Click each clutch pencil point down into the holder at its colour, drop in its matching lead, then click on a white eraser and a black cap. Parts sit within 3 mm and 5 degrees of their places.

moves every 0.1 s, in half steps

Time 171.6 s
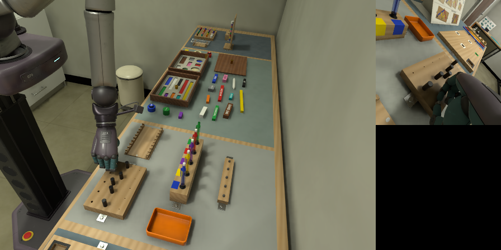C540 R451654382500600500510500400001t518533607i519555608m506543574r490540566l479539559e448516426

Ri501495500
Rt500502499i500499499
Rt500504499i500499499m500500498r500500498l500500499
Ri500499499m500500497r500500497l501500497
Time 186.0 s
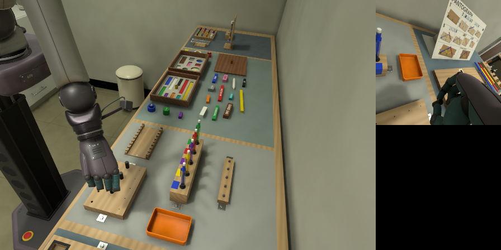C540 R462627346500600499549499413001t518534606i518557608m506544566r490541559l478540553e424494395

R595448547496500498500e555500637
R586460542
R576466537496500500500
R575466534496500498500e568572687
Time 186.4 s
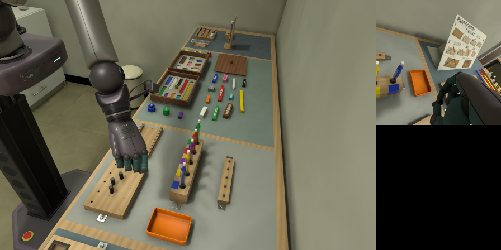C540 R478619354500600498548498413001t518534606i518557608m506544566r490541559l478540553e434496421

R580462537494498497500e555588679
R583464533e540594647
R590480520496500498500e539604605
R594498504t500502499i501496498
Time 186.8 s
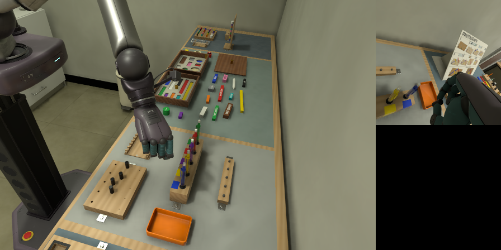C540 R491614359501600495549495413001t518534606i518557608m506544566r490541559l478540553e443512448

R583512491
R562516489
R533512490
hold
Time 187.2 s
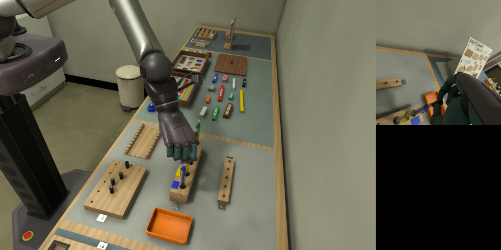C540 R506616358502600495549495413001t518534606i519557608m506544566r490541559l478540553e448525451

hold
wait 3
R496498498
R496498496
hold
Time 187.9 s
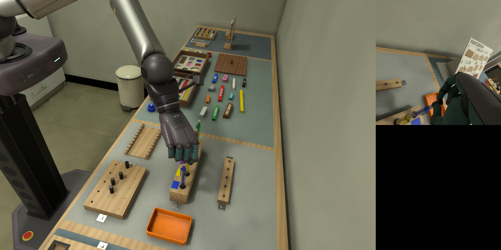C540 R506616358502600494549494413001t518534606i519557608m506544566r490541559l478540553e448525450

hold
R496498498
hold
hold
R496508500
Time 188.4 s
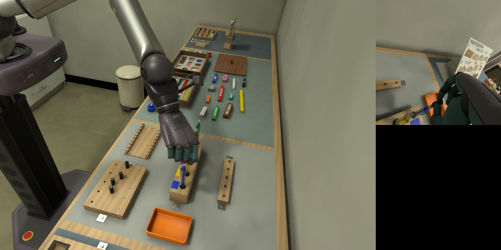C540 R506616358502600494549494413001t518534606i519557608m506544566r490541559l478540553e448525450

R496518500
R496526498
R496528498
R496528498
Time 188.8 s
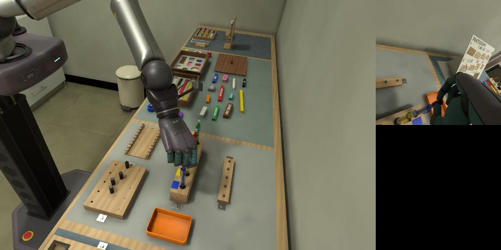C540 R506620357502600494549494413001t518534606i519557608m506544566r490541559l478540553e449526449

R496528500i500498498
R498520500t500501500i500499500
Rt500499500i500501500
Rt500496501i500503500
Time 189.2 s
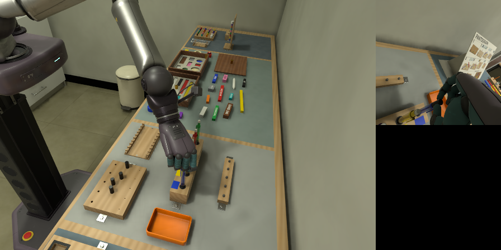C540 R506624358502600495549494413003t518533607i519558608m506544566r490541559l478540553e450528448

Rt500495500i500504499
Ri500503500
Rt500500499i499503500m500499503r500500502l500499502
Rm500499505l501498503
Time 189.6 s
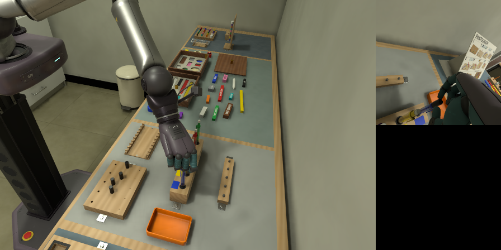C540 R506624358502600495549494413008t518529606i518562608m506544568r490541560l478540554e450528448

R496496498t500502500m500500506l501498503
R494486497502500500500i500501500m500500502r500500502l501499503
R492474495506500503500m500500502l500500502
R491464493508500503500m500500502r500500502
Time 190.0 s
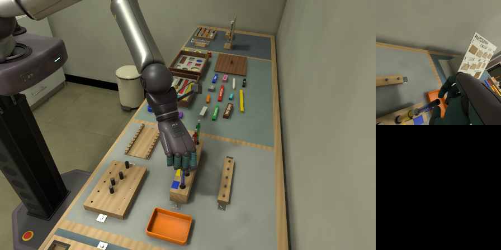C540 R505621357501600496549496413007t518531607i518563608m506543572r490541563l479538558e450526448

R491464493510500503500r500500502l500500501e495482491
R492476495l500500501
Rr500500502
Rl500501501
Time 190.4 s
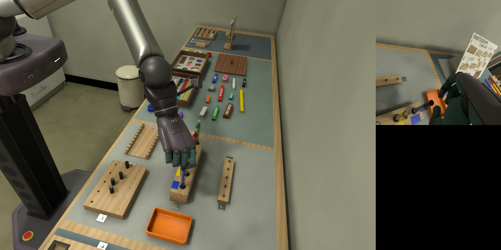C540 R504618357500600500549500413007t518531607i518563608m506543574r490541565l479538559e449523447

Rt500505500i501495500r500499502
hold
Ri501495500
Ri500495500
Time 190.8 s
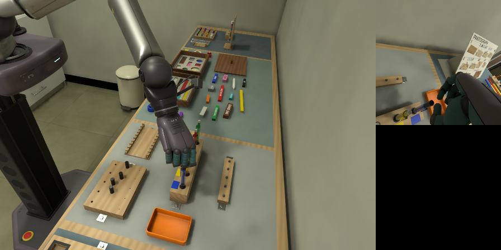C540 R505618357500600500549500413001t518535607i519559608m506543574r490540566l479539559e449523447

Ri500495500
Rt500501500i500495500
Rt500502500i501495500
Rt500503500
